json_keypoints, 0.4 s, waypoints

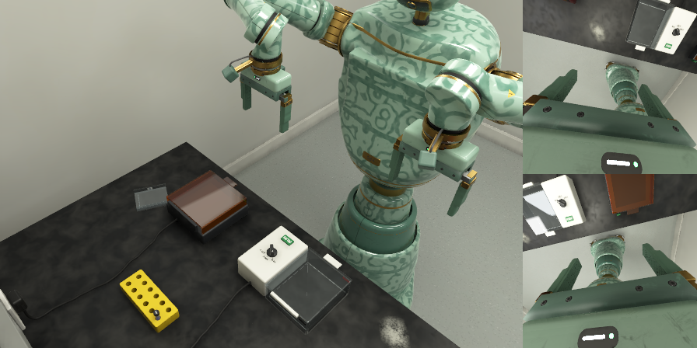R 461 -122 327, 0 0 -100, 0 -100 0, 110. L 448 269 358, 0 0 -100, 0 -100 0, 110. Camera 1048 471 922, -51 -52 -68, -72 69 0
{"right": {"points": [461.4, -122.1, 446.9, 461.1, -57.3, 326.8, 461.1, -187.3, 326.9]}, "left": {"points": [448.0, 268.6, 478.4, 447.9, 203.7, 358.3, 447.8, 333.7, 358.4]}}

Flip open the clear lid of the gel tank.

{"right": {"points": [459.2, -121.9, 399.0, 459.0, -57.0, 279.0, 459.1, -187.0, 279.0]}, "left": {"points": [443.8, 267.6, 428.3, 445.4, 202.7, 308.2, 445.3, 332.7, 308.3]}}
